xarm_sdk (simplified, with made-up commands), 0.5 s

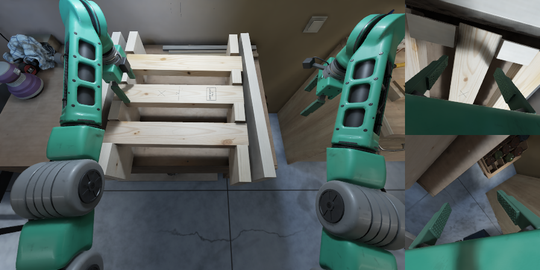R 592 -378 154, 0 0 -100, 94 -33 0, 104. L 641 289 150, 0 0 -100, 100 0 0, 104. Base. Camera 256 1 637, 37 1 -93, 2 -100 0
right.set_servo_cartesian([591.7, -378.4, 153.8, -180.0, -0.1, 70.4])
right.set_gripper_position(848)
left.set_servo_cartesian([641.4, 289.3, 149.8, 179.9, -0.1, 90.1])
left.set_gripper_position(848)
base.move(0.0, 0.0, 0.0)

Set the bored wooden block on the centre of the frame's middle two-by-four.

right.set_servo_cartesian([571.6, -496.8, 136.3, -180.1, 0.2, 62.9])
left.set_servo_cartesian([641.5, 289.4, 168.2, 180.0, -0.2, 90.1])
base.move(0.0, -0.1, 0.0)
